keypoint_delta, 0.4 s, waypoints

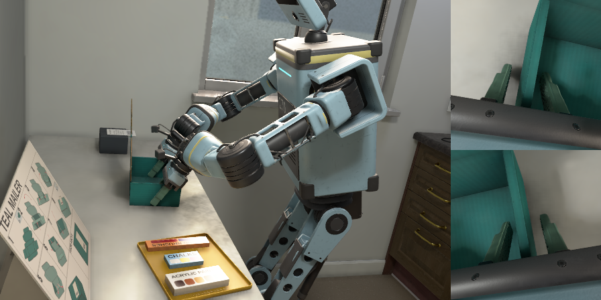R -187 609 1519, -52 85 -11, -21 0 98, 42. L -143 609 1297, -52 85 -10, -19 1 98, 42. Base. Camera 636, 4 31 95, 99 -13 0

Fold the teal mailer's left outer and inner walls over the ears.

R502519491487504533488483531 L499519506500504464501483466 B500500500
